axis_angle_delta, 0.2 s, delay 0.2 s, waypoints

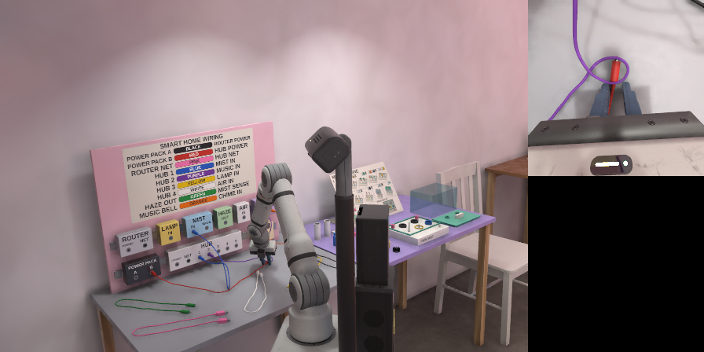R 351 -510 777, 1 -44 -90, -100 -2 0, 20. Base. Camera -231 1455 1691, 27 -93 -25, -96 -26 -6

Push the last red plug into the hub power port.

position: 0.0 -0.1 0.0; gripper: 1.0
base: 0.1 0.0 0.0
